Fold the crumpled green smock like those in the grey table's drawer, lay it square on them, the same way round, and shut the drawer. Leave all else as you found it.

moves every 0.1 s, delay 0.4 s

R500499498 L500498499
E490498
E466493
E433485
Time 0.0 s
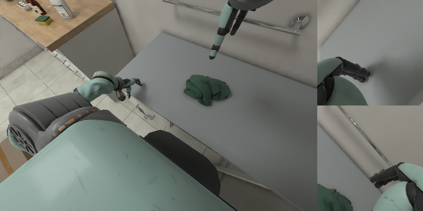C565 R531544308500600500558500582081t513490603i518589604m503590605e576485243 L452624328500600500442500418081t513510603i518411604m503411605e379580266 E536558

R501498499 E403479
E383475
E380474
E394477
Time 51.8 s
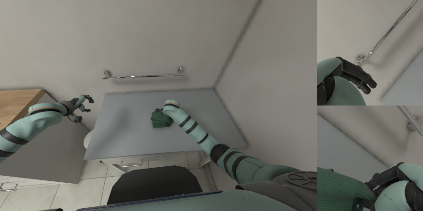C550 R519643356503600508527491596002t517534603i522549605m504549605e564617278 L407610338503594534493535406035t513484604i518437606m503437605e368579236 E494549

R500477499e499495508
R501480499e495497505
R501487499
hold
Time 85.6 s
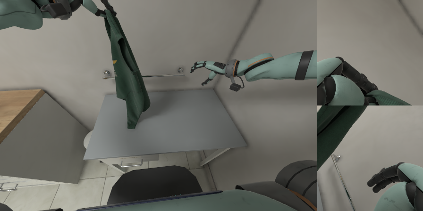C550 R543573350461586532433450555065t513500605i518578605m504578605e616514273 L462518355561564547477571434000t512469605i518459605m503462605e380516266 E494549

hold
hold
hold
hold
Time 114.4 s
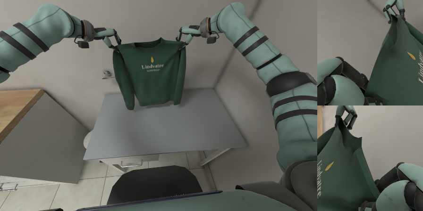C550 R521552380463590521421457544000t512533605i518539604m502539606e594551307 L454552374532590528432543441000t512469605i518459605m503462605e389539286 E494549

hold
hold
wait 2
R500501506501501501500 L499501505501499499500
R499505513502503502500 L498504512503497497500
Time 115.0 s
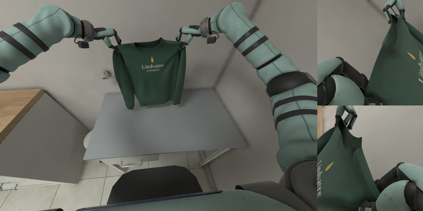C550 R521552380463590521421457544000t512533605i518539604m502539606e594551307 L454552374532590528432543441000t512469605i518459605m503462605e389539286 E494549

R499506515502503503500 L498506515504497497500
R499505515502503504500 L497506515503497497500
R499505514503503504500 L498505514503497497500
R500505514503504503500 L498505514504497497500
R500505514503504503500 L498505514504496497500
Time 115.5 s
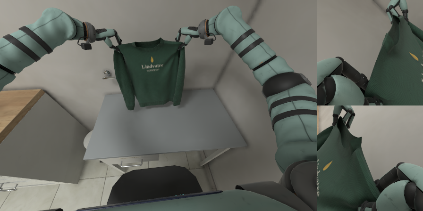C550 R521554385461589523423455546000t512533605i518539604m502539606e592552308 L454554378534589531435546440000t512469605i518459605m503462605e390540288 E494549

R499505514503503504500 L498505513503496497500
R499505514503503504500 L498505513503497497500
R499506513503503503500 L498506513504497497500
R499508509502503502500 L499508509503497498500e507506505
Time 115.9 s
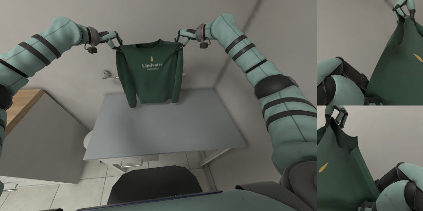C550 R520557392458586528428449548000t512533605i518539604m502539606e589556309 L453557385536586537440552439000t512469605i518459605m503462605e393545290 E494549

R500510504501503501500 L499510504501497500500
R501510501 L500510501500498500500
R500511500500502500500 L500511500500498500500
R500511501500503500500 L499511501500498500500
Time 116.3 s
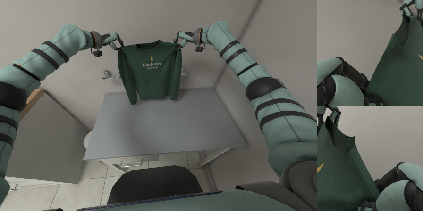C550 R519561399455583533433444549000t512533605i518539604m502539606e584559311 L452561392538582543445557439000t512469605i518459605m503462605e396549292 E494549

R500511501 L500511501500498500500
R500514495500501500500 L501514495
R501517488 L501518488
R502518484 L501518485
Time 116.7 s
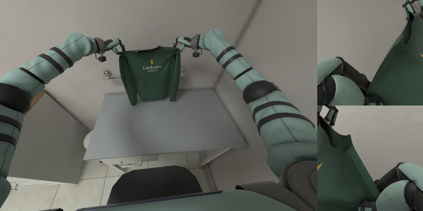C550 R519567401456582535435443551000t512533605i518539604m502539606e584563311 L452566394537582544447557437000t512469605i518459605m503462605e397552293 E494549

R502518484e511510493 L501518484
R502518485 L501518485
R502519485 L502519485500500500500
R502519482 L502520482
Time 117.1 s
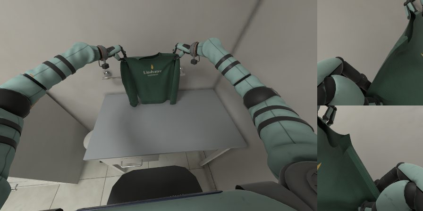C550 R520574398456582536436443552000t512533605i518539604m502539606e586567308 L452574391536582544448557436000t512469605i518459605m503462605e395555291 E494549

R502520478499501499500 L502520478499499501500e489491492
R502521476 L503520476499498501500e490485493
R502521476499501499500 L503521475499499501500e490500490
R503521476499501499500 L504521474
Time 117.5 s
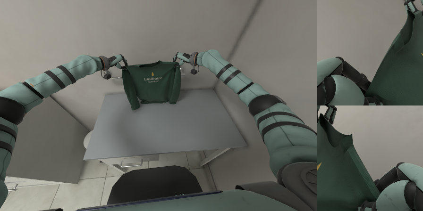C550 R520583392456582536436443552000t512533605i518539604m502539606e592572304 L453583385536582545448557436000t512469605i518459605m503462605e391558288 E494549

R502522476499501499500 L504522475499499501500
R501521477499501499500 L503521476
R502521477499501499500 L502521477499499500500
R503521476499501499500 L502521477499499501500
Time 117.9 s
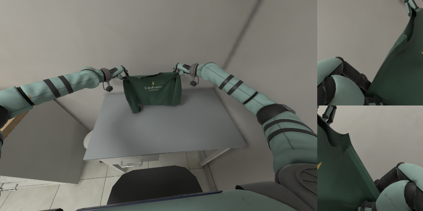C550 R521593382458583536437445554000t512533605i518539604m502539606e598576298 L453593376534583544449556435000t512469605i518459605m503462605e385555283 E494549

R503521476499501499500 L503521476499499501500
R502520476499501499500 L503521476499498501500
R502521477499501499500 L503522477
R502521477499501499500 L502522477499499501500
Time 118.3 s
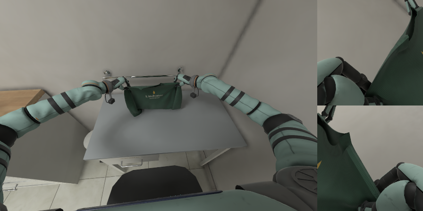C550 R522604372460584536437446556000t512533605i518539605m502539606e604581291 L455604366532584544450554433000t512469605i518459605m503462605e382571276 E494549

R502521477499501499500 L502522477
R502521477499501499500 L502521477499499500500
R502521476499501499500 L503521477498499500500
R502521477499501499500 L503522477499499501500
